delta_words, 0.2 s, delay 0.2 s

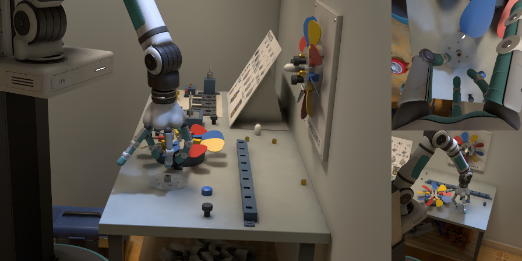R -58 539 1437, 3 100 7, 75 2 -66, 48, tips 0 -32 147, 113 -37 129, 19 26 147, -18 26 146, -113 -37 129. Camera 614, 1 31 95, 100 -3 0

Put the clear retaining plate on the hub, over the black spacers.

R left 1 near 4 tipnear 2 ccw 45 tipright 2 open 1t500500500i499500500m500500500r500500500l499500499
